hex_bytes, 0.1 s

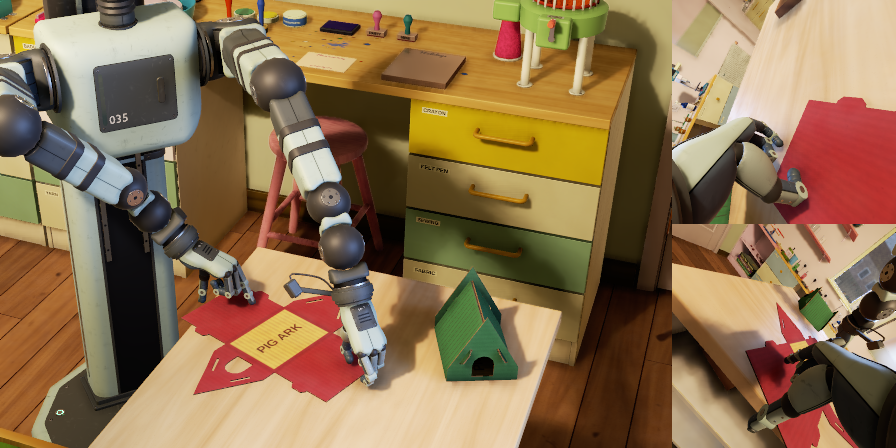R -180 1038 1501, 15 99 -4, 95 -15 -27, 55, tips 13 -7 104, 13 85 105, 5 37 62, -8 34 56. L 40 1044 1307, -4 99 9, -45 -10 88, 22, tips 13 -16 90, 13 -63 91, 5 -37 62, -8 -34 55. Base. Camera 1046, 0 51 86, 100 -1 0

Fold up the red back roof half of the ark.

7F780780A8008008005208008008008008008008008008008008008007F880A803800800800BAE800800800800800800800800800800800800800800800
